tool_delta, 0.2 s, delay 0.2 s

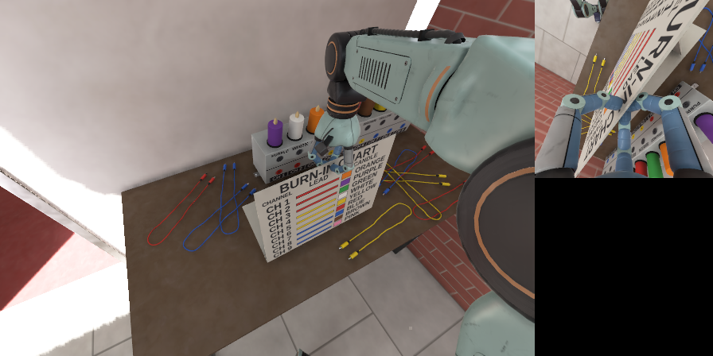R 157 405 362, 6 99 -11, -45 12 88, 0, tips 0 -10 133, 6 4 133, -6 4 132. Base. Head 30 51. Camera 714, 0 78 63, 100 0 0

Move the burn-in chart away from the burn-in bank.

R506497489501500500499t500510493i489492489m511493490 B500500500
